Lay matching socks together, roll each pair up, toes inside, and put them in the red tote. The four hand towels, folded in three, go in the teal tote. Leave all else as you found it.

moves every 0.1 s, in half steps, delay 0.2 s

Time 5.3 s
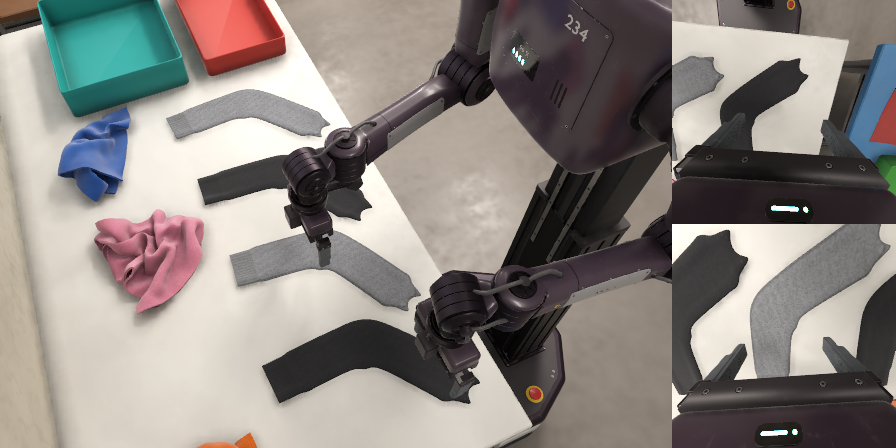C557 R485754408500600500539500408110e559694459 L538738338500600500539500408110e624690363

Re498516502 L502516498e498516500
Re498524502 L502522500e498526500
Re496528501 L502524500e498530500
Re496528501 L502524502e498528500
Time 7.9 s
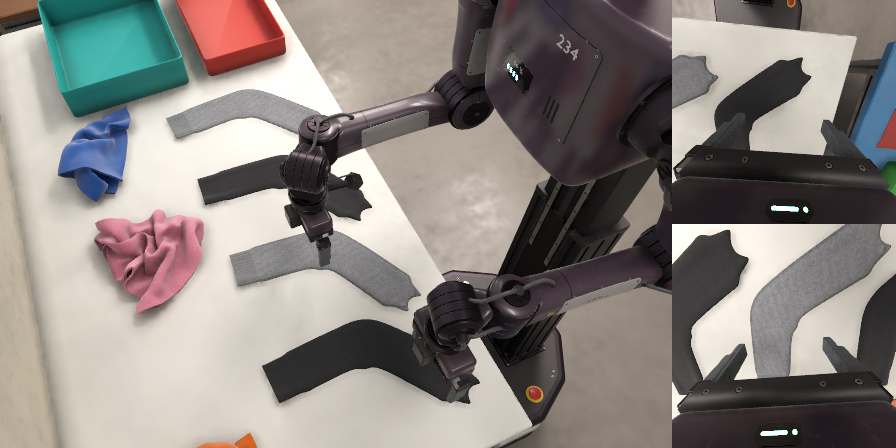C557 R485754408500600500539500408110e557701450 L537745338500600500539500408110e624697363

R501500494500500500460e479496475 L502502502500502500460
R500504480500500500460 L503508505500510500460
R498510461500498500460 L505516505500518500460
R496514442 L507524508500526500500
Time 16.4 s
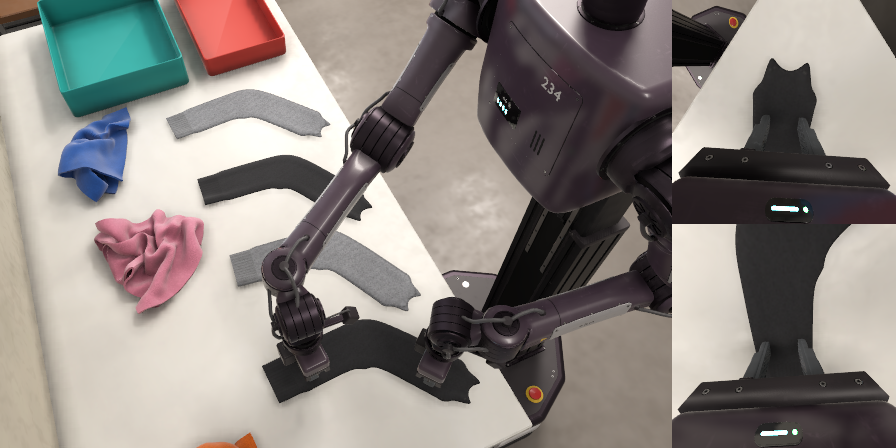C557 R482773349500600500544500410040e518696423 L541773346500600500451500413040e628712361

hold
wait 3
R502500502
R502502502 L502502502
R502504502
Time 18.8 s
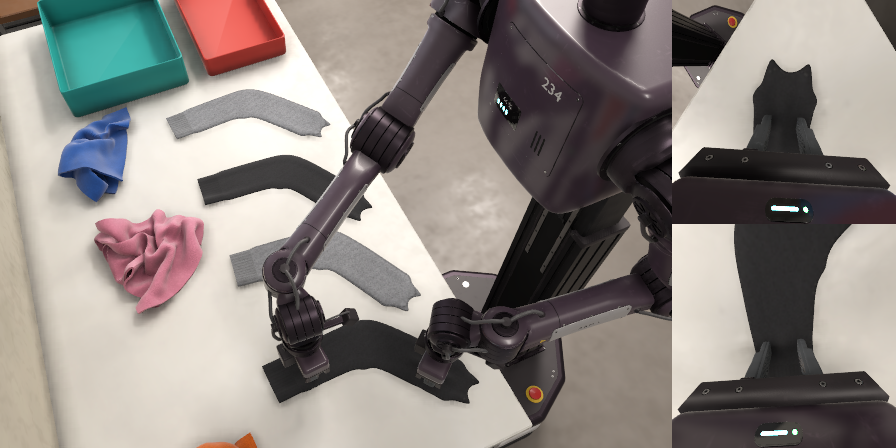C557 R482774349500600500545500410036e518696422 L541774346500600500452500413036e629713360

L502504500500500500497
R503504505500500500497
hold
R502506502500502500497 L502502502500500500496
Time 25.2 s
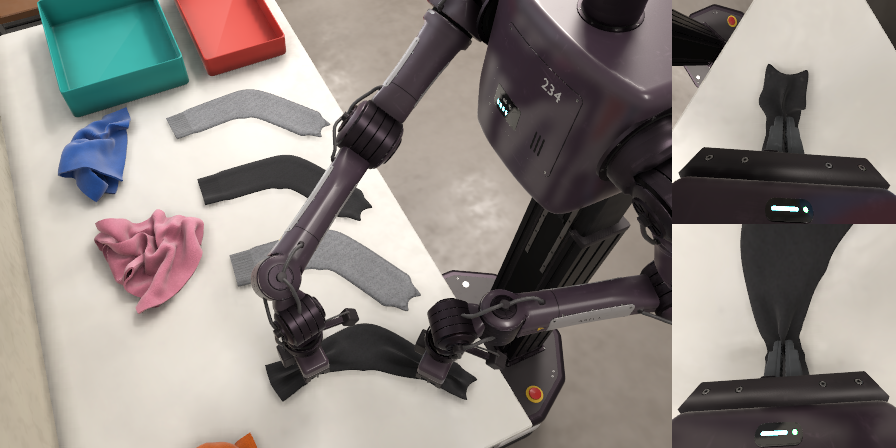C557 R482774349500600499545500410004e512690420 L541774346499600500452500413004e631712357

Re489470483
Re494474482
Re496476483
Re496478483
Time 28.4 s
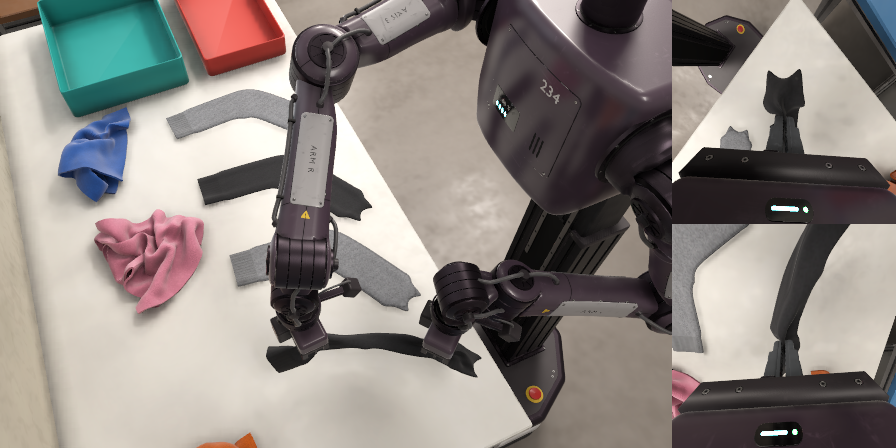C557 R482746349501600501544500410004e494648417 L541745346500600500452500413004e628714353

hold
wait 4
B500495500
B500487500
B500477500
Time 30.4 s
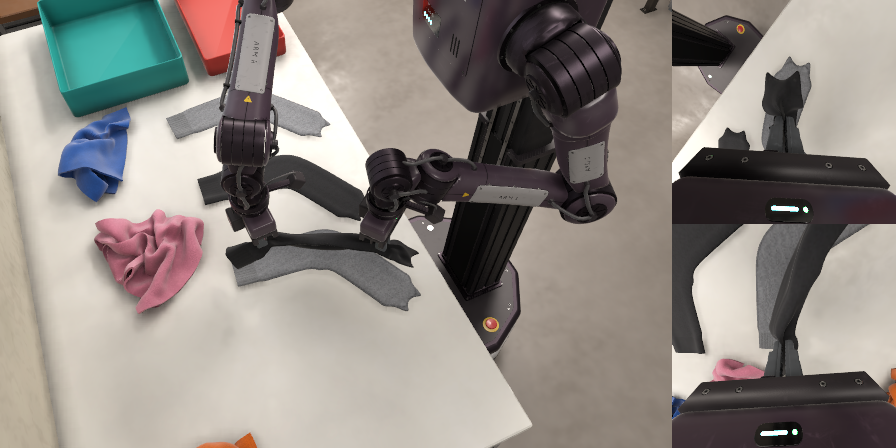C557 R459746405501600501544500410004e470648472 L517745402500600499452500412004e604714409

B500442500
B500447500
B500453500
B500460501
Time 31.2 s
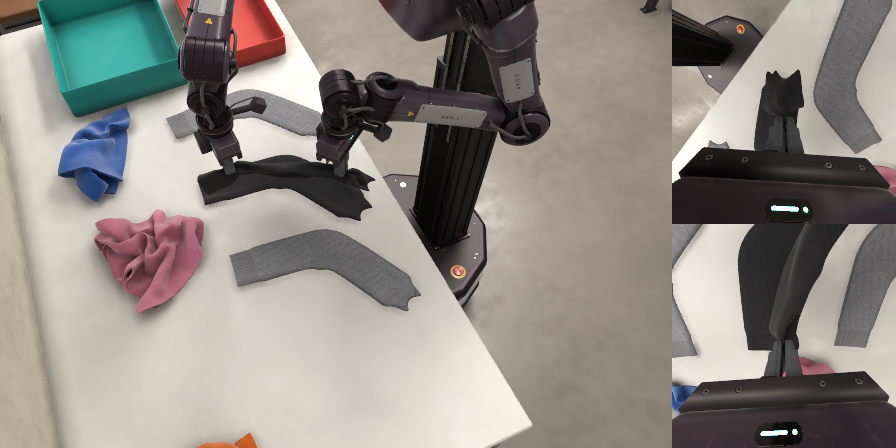C557 R440746448501600500544500410004e452648514 L499745444501600499452500412004e586714451

hold
hold
hold
hold
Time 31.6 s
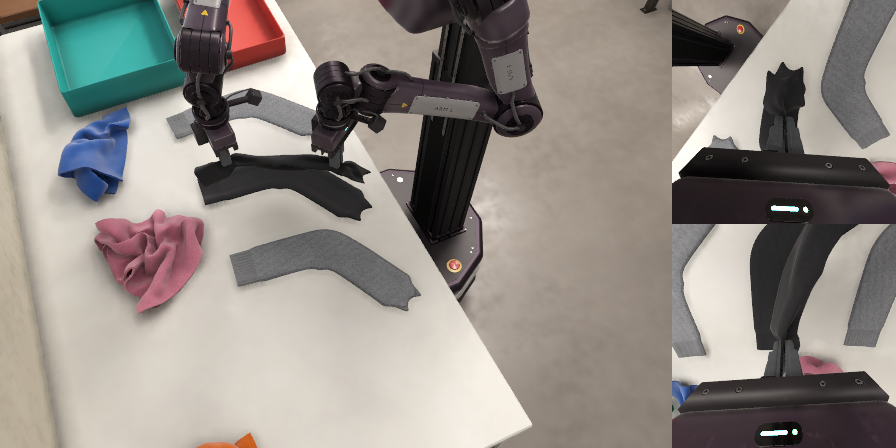C557 R439746452501600500544500410004e451648518 L497745448501600499452500412004e584714456

hold
hold
hold
hold
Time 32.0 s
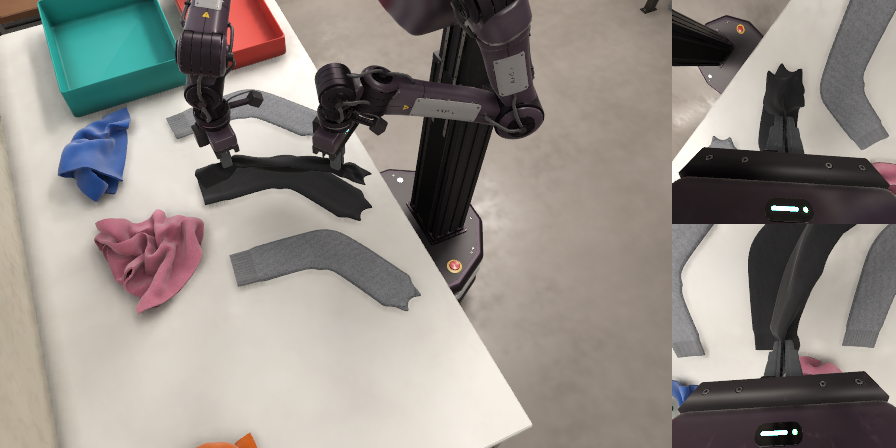C557 R439746451501600501544500410004e451648518 L497745448500600500452500412004e585714455

hold
hold
hold
hold
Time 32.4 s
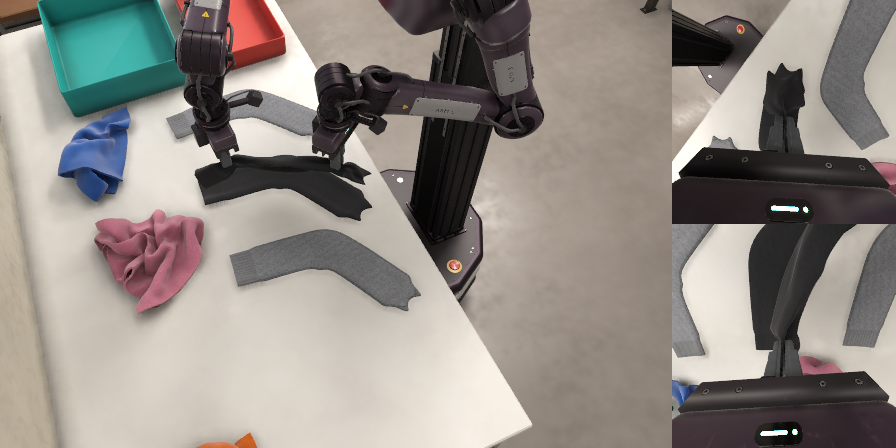C557 R439746451501600501544500410004e451648518 L497745448500600500452500412004e585714455

Le496502491
Le495502478
Le494500472
R501500513 L502502511
R503506531500502500500 L503508523500504500500
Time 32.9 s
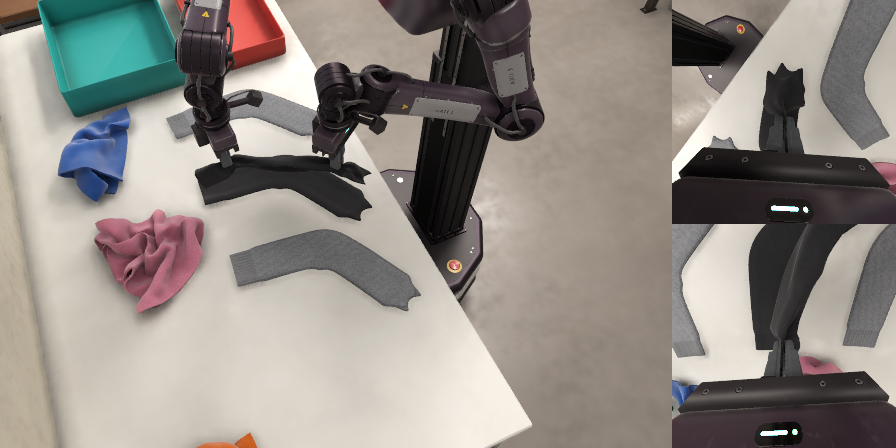C557 R439746451501600501544500410004e451648518 L497745448500600499452500412004e585714452

R507514553500506500500 L506514538500506500500e503498478
R507520571500508500500 L507520551500506500500e500496461
R508522574498508500500 L507524551500508500500e499496467
R508524565498508500500 L507526544502510502500e502498490
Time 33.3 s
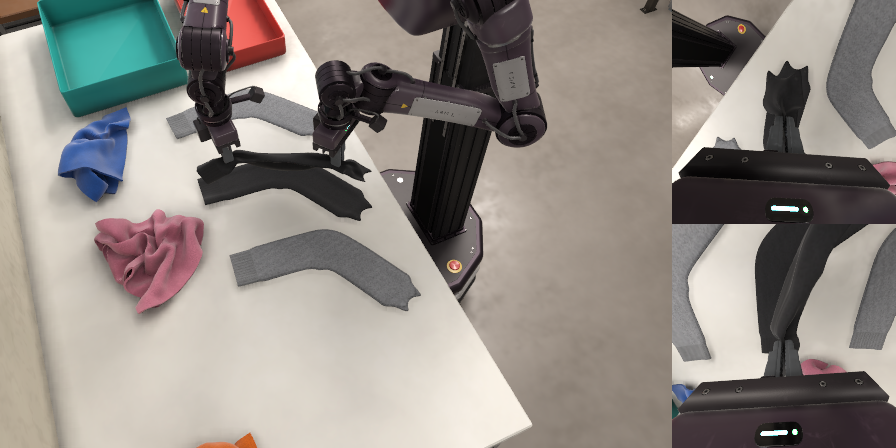C557 R439748457500600501542500409004e447649524 L498747452501600500450500414004e585713448

R507524553500510500500 L506526536502510502500e505500505
R506524538502510500500 L507526526500508500500e502500509
R502524519500506500500 L503524513500506500500e502500511
R501528504 L502526502e501500513
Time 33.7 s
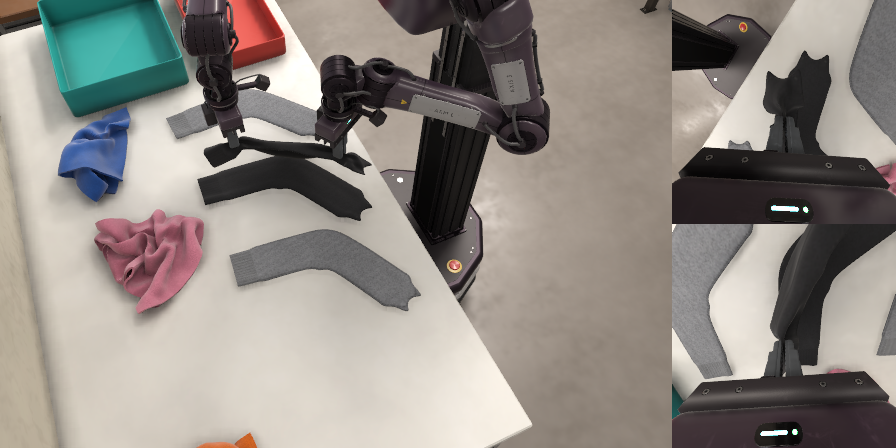C557 R440753471501600500536500407004e442651537 L499753462500600500444500417004e586712444

R499528494500502502500e508532492 L499528494500502500500e503502513
R499526487e509536488 L499528487e503502515
R499526487 L499526485e502502517
R500526484 L500526484e502500517
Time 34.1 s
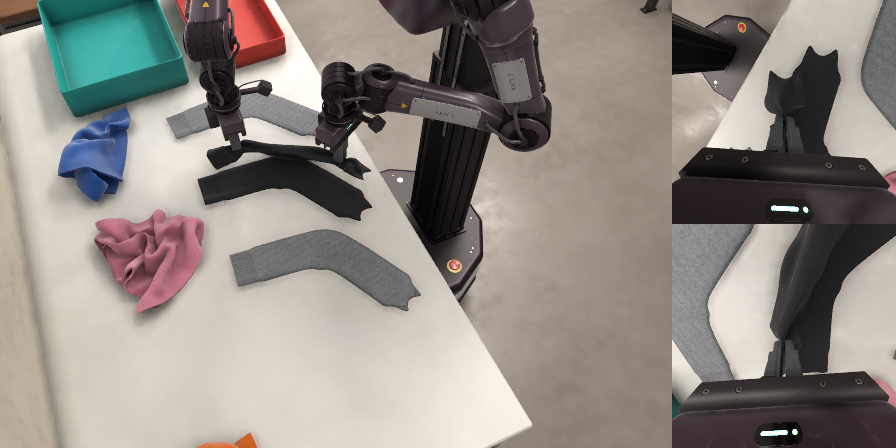C557 R440759473500600500533500405004e442656538 L499759462500600500442500419004e587712446

R500524482 L498524483e500502518
R498520481 L498520481e498504518
R498518481 L498518481e497504516
R498516483 L498516483e495502515
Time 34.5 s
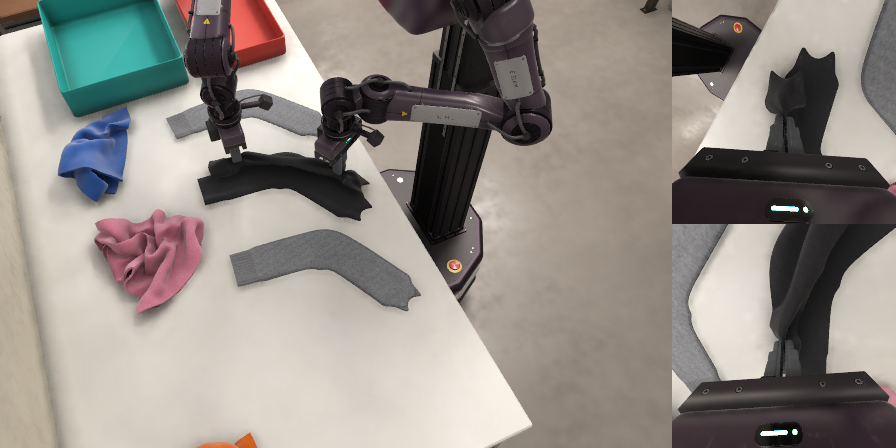C557 R440765469500600500532500405004e445661534 L498765459500600500441500419004e588712450

R497514485e515522479 L498514483e495502513
R498512483e517524479 L498514483e495502515
R498512481e518520475 L498512481e493504515
R498510479 L498510479e491504512
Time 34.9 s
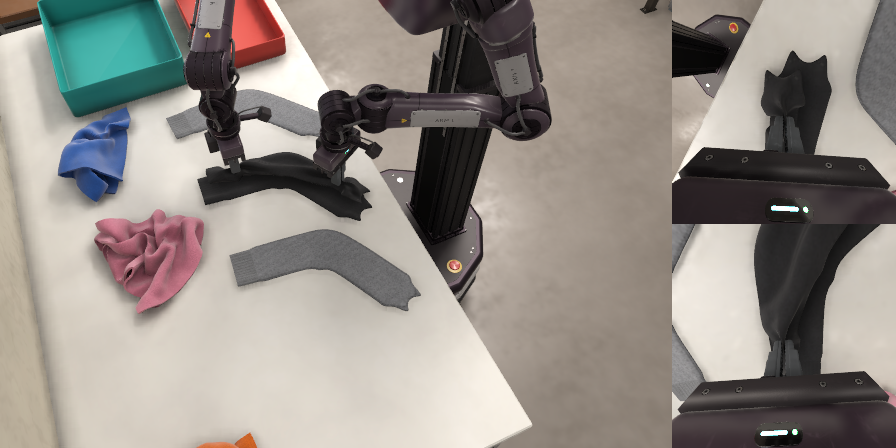C557 R439770464500600500532500405004e449665528 L498770454500600500441500419004e588712454

R500508484 L498508481e491504512
R497504487 L499504487e492504508
R500502492 L499502494e493502505
Le496502501
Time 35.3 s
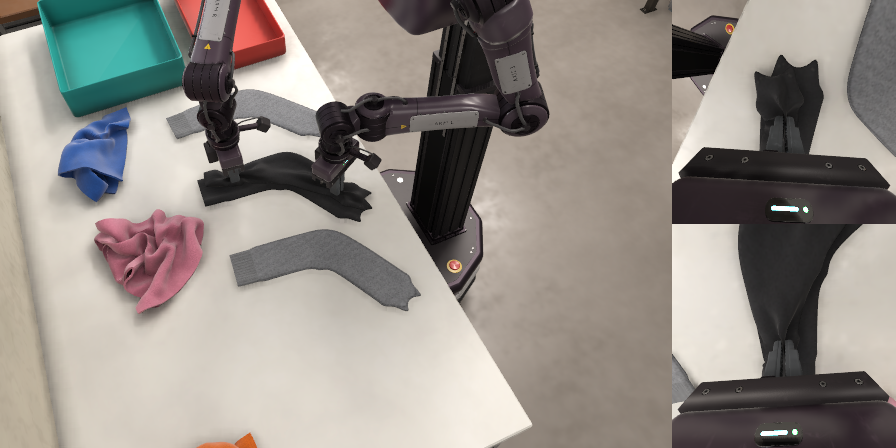C557 R438772460500600500532500405004e451667524 L497772450500600500441500419004e587713456

R502498502
hold
hold
hold
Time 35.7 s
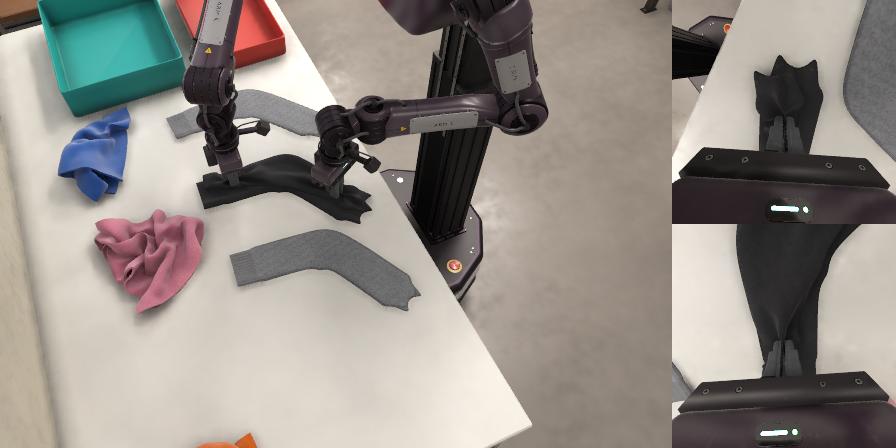C557 R438772459500600500532500405004e452667522 L497772449500600500441500419004e587713457

R502492500 L501488496
R501484496 L500478492500498500500
R501480494 L500472490500496500500
R502478492 L499470487500494500500
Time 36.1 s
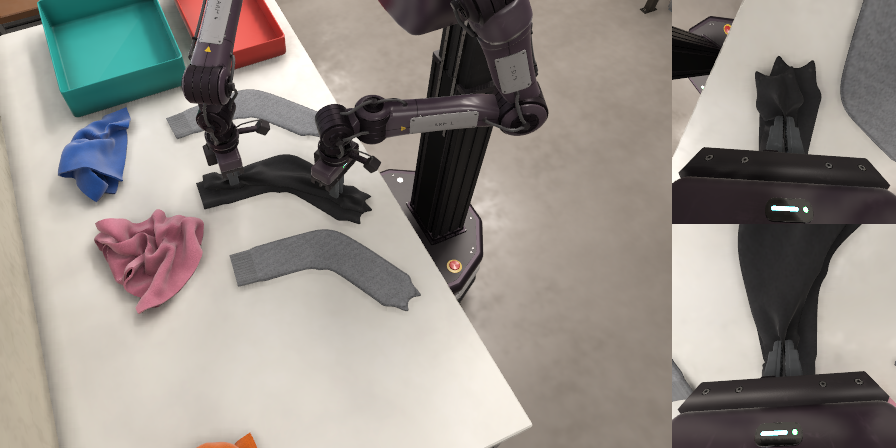C557 R438771458500600500532500405004e452667522 L497771448500600500442500419004e587713457

R501482494 L498474489500494500500
R503486497 L499482494500494500500
R502492498 L501490496500496500500
L500496498500498500500
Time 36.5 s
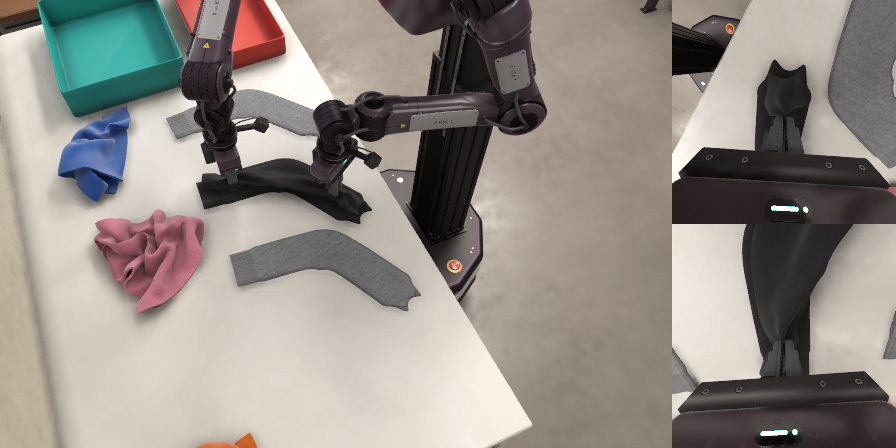C557 R438768457500600500532500405004e452665522 L496765445500600500445500416004e586713457

R500504502 L502506500500498500500
R499510504 L502514502
R501516504 L501522504
R503520505 L503530507
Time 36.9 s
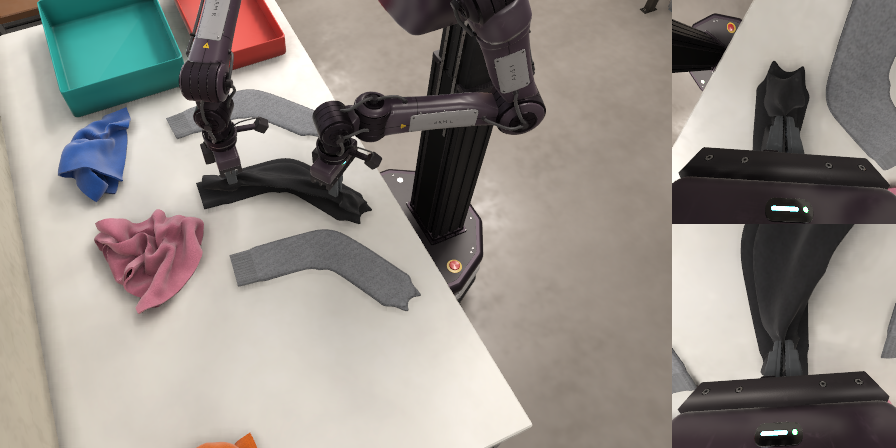C557 R438768456500600500532500405004e452665521 L496766445500600500447501415004e586713458

R501518504 L503528507
R501514504 L503522505
R501508504 L501512504
R502502502500500500500
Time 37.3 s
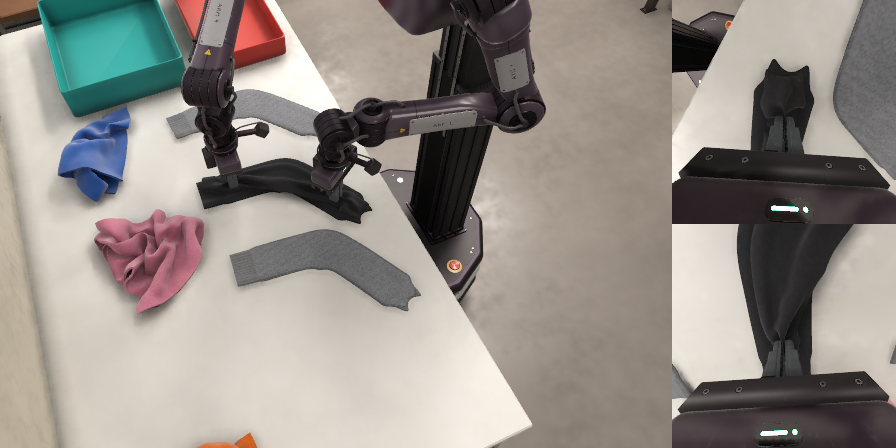C557 R438772457500600500532500405004e454667520 L496772445500600500447500415004e586713459

R500500502
hold
hold
R502498502500500500540 L502500500500500500540
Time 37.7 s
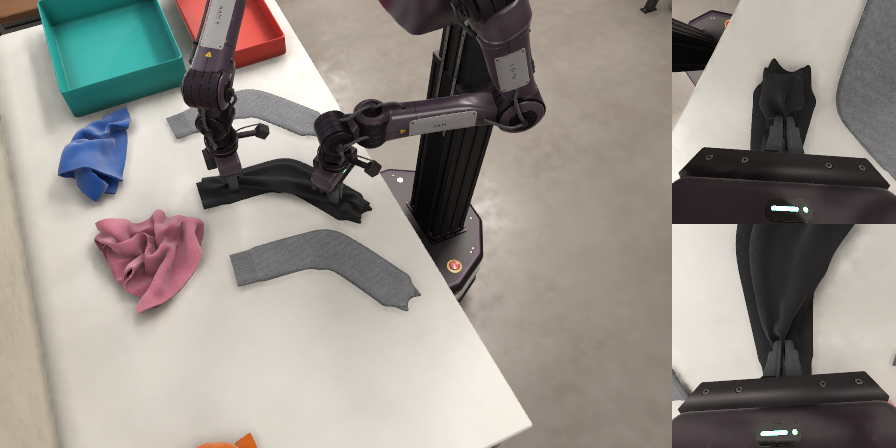C557 R438773457500600500533500405004e454668520 L496773446500600500447500415004e586713459

hold
L502498502
hold
hold
hold
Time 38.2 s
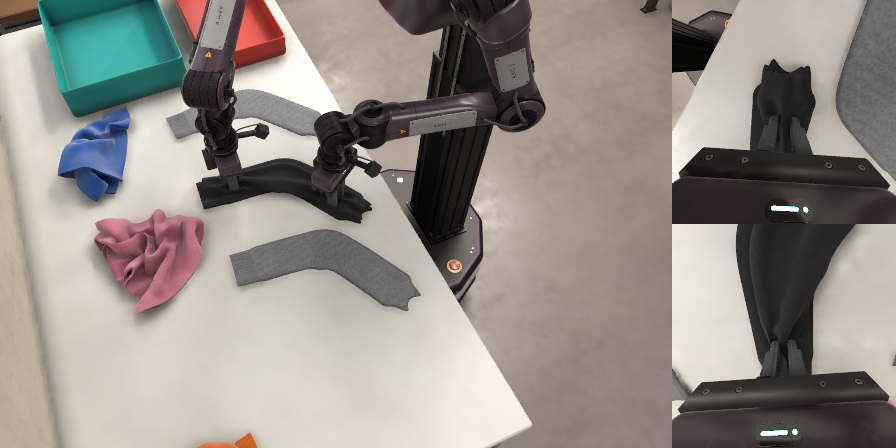C557 R438773457500600500533500405018e455668520 L496773445500600501447501415025e586713459

hold
hold
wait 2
R501484504 L502484502
R501468504 L502468502
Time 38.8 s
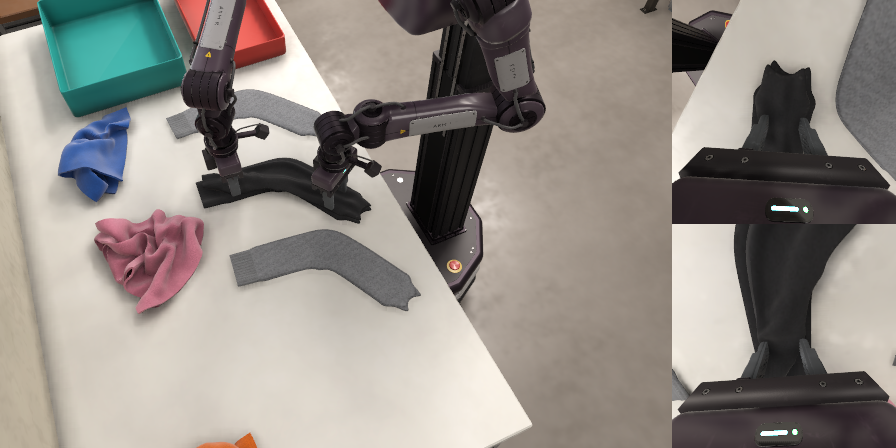C557 R438773457500600500533500405044e455668520 L496773445500600501447501415044e586713459

R502448502 L502450502e498500481
R503434503 L502436502
R503430505 L502432502
R502434502e485462511 L502434502
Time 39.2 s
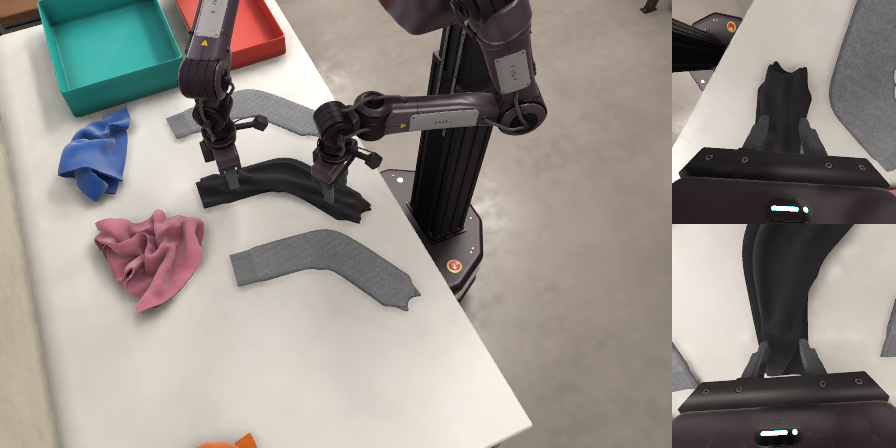C557 R438764457500600500533500405044e452665522 L496764445500600500447500415044e586713457

R502444502 L500444502
R502460502 L502460502
R502480502 L502480502
hold
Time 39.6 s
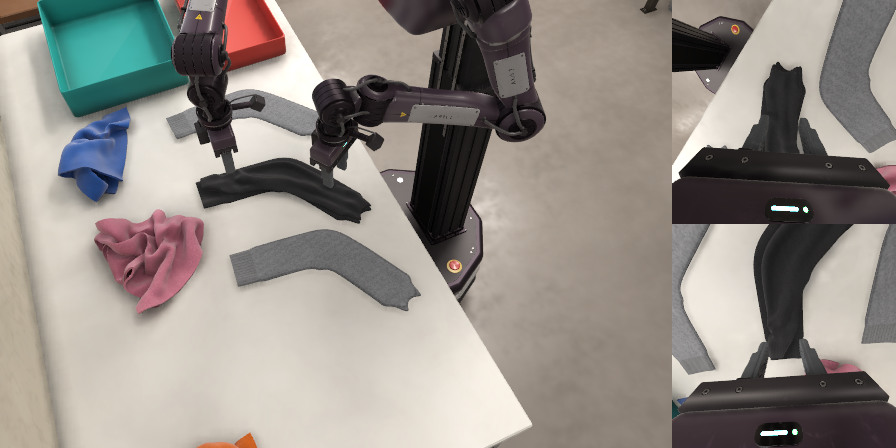C557 R438751457500600500532500405044e448657525 L496751445500600500447500415044e585713453

hold
R502498502
hold
B500493500
B500482500
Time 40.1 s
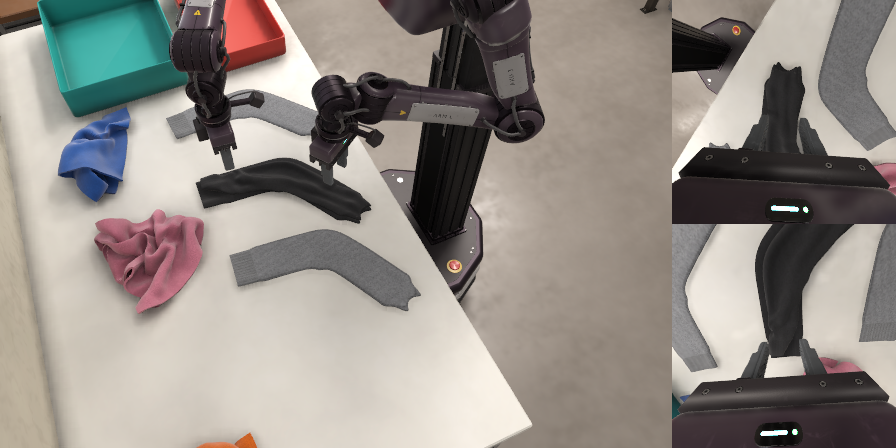C557 R438750457500600500533500405044e448656525 L496750446500600501447501415044e584714453

B500469500
B500458500
B500449500
B500443499
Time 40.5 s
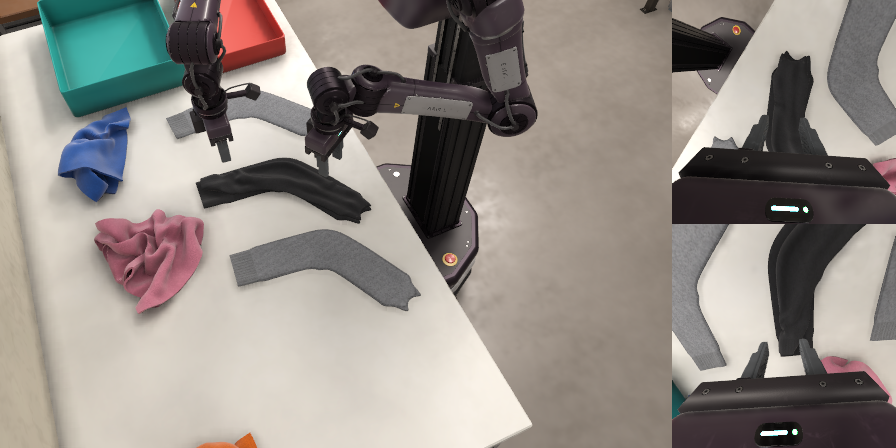C557 R435750465500600501533501405044e444656532 L493750454500600501447501415044e581714459

B499440499
B499440500
B500443500
B500448500
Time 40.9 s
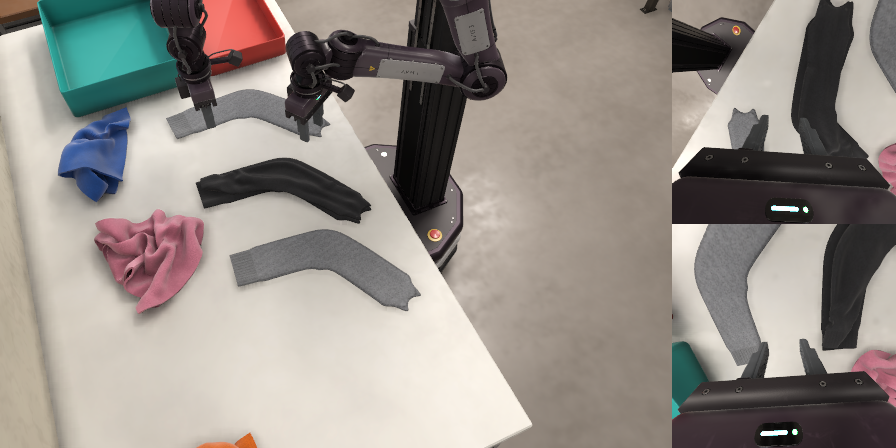C557 R424750490500600500532500405044e435656555 L482750478500600500447501415044e572714481

B500456500
B500466500
B500478500
L505500495 B500491500
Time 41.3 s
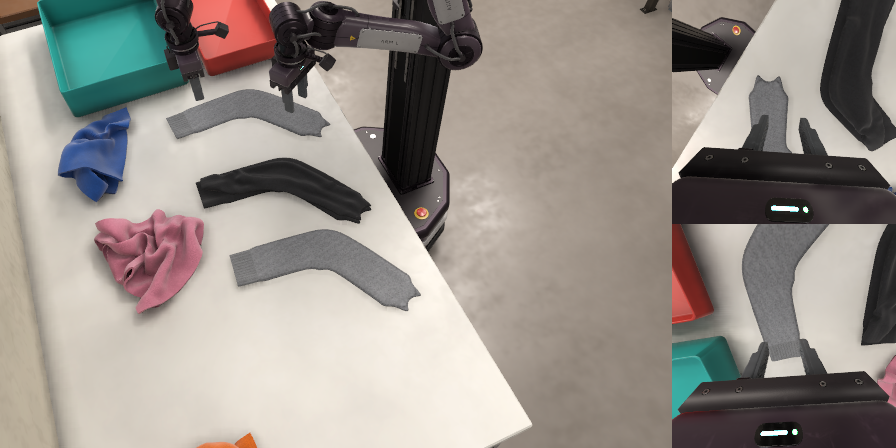C557 R415750510500600500532500405044e426656576 L474750499500600500447500415044e563714503

hold
hold
hold
hold
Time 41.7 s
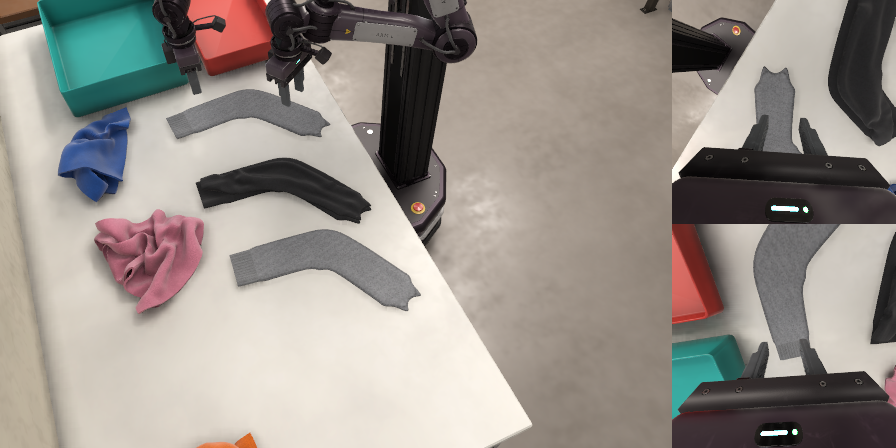C557 R415750513500600500532500405044e424656581 L473750501500600500447501415044e561714509

hold
hold
hold
hold
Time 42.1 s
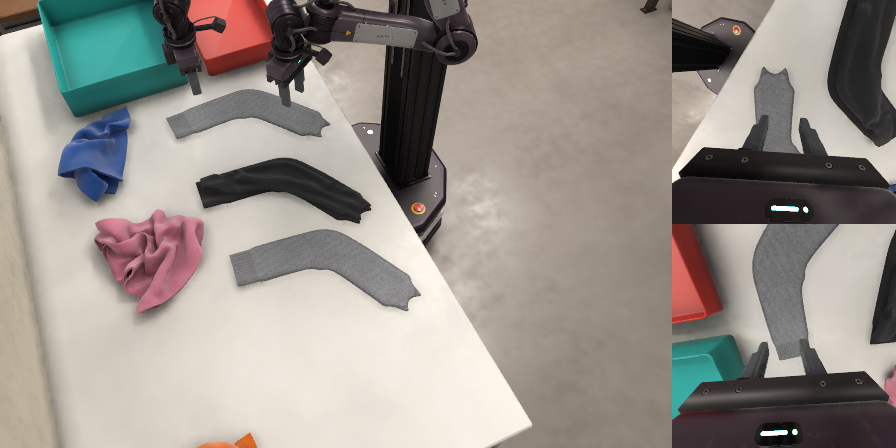C557 R414750513500600500532500405044e424656581 L473750502500600500447501415044e561714508

R501538496500492500494 L503538513500496500494
R498576491500484500500 L502576527500492500500
R498590491500482500500 L503590531500490500500
R496580491500482502500 L504582529500490502500
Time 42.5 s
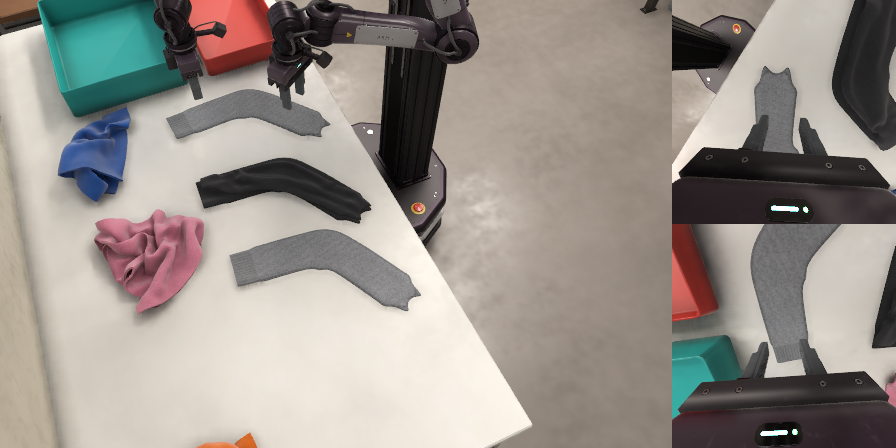C557 R414756512500600500536500407044e425657580 L473756503500600501448501414044e561713509

R499548496498488502496 L504548519
R502514500 L502514509500498502497
hold
hold
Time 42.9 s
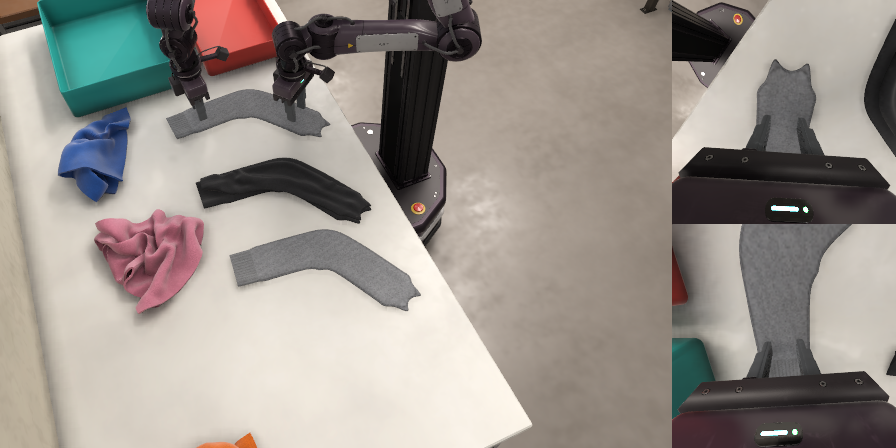C557 R414770510500600500546500411034e432666573 L473770508500600500453500412035e563713510

hold
hold
R490506498 L502506502
R481514494502502500500 L503514503498502500500
R479518491 L504516501
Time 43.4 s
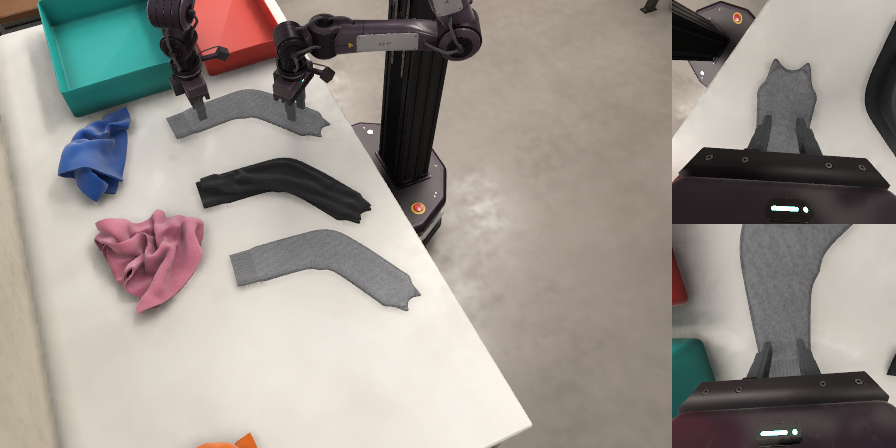C557 R414770510500600500546500411034e431666574 L473770508500600500453500412035e564713510

R481516492 L504514499
R489506495 L504510501
hold
L501498504500500498500
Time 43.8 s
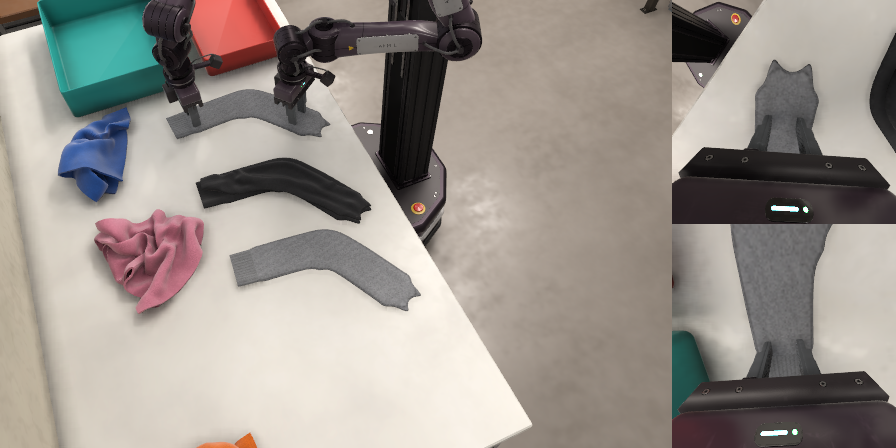C557 R409774508500600501545501411034e440670566 L473773508500600500453500412035e564712510

hold
R501498504
hold
hold
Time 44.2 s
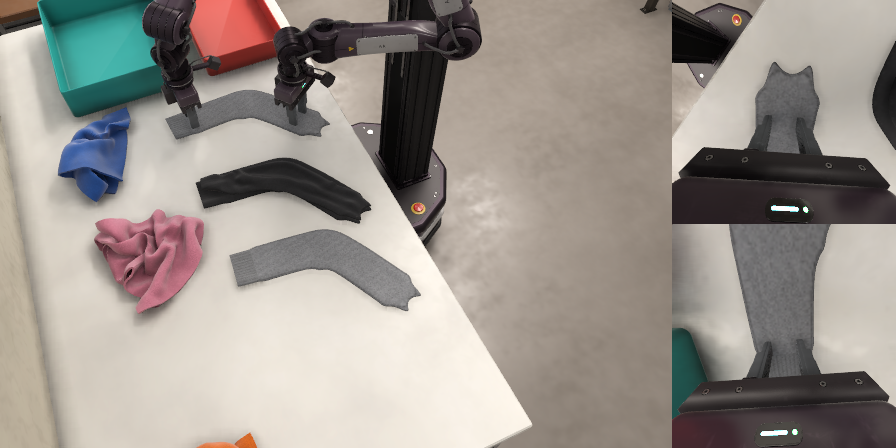C557 R408774507500600501545500411034e441670564 L474774508501600500453500412035e563713510

hold
hold
R503500505 L500500502
R503504505 L500502502
R503506505 L502502502
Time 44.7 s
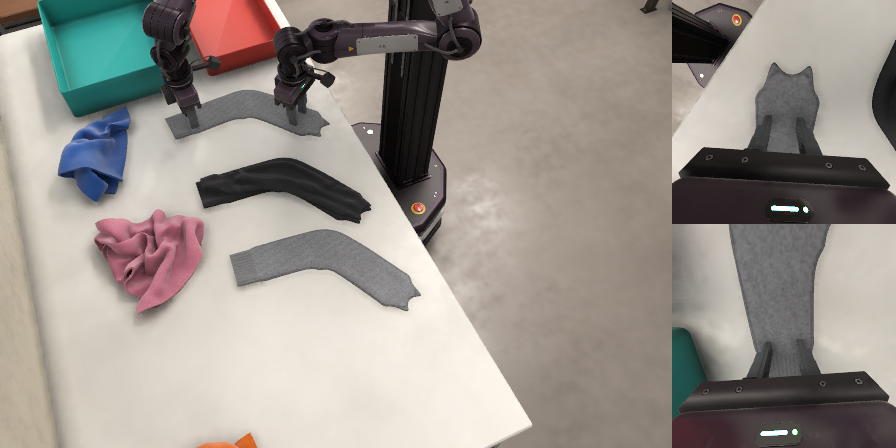C557 R408774507500600501545501411034e441670564 L474774508501600500453500412035e563713511

R503506505
L502502500
L500502500
R503504505 L500502502
